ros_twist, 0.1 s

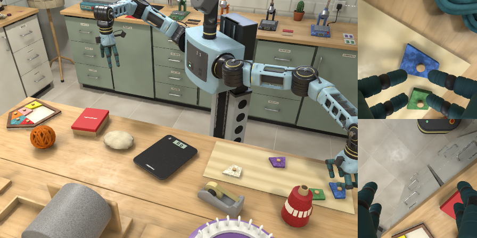R 469 -218 217, 0 0 -100, 0 100 0, 112, tips 19 -66 131, 19 66 131, -19 66 131, -19 -66 131. L -34 753 47, 5 -2 -100, 30 95 0, 23, tips 18 20 109, 19 -20 109, -19 -20 109, -19 19 109. Base. Camera 800 1162 851, -37 -72 -58, -89 45 0

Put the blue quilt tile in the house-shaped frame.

right_twist: {linear: {x: 0.000, y: 0.000, z: 0.000}, angular: {x: 0.00, y: 0.00, z: 0.00}}
right_gripper: {position: 0.112}
right_thumb: {thumb_x: 0.000, thumb_y: 0.000, thumb_z: 0.000}
right_index: {index_x: 0.000, index_y: 0.000, index_z: 0.000}
right_middle: {middle_x: 0.000, middle_y: 0.000, middle_z: 0.000}
right_ring: {ring_x: 0.000, ring_y: 0.000, ring_z: 0.000}
left_twist: {linear: {x: 0.021, y: 0.002, z: -0.002}, angular: {x: 0.00, y: 0.00, z: 0.00}}
left_gripper: {position: 0.023}
left_thumb: {thumb_x: 0.000, thumb_y: 0.000, thumb_z: 0.000}
left_index: {index_x: 0.000, index_y: 0.000, index_z: 0.000}
left_middle: {middle_x: 0.000, middle_y: 0.000, middle_z: 0.000}
left_ring: {ring_x: 0.000, ring_y: 0.000, ring_z: 0.000}
cmd_vel: {linear: {x: 0.000, y: 0.000}, angular: {z: 0.00}}
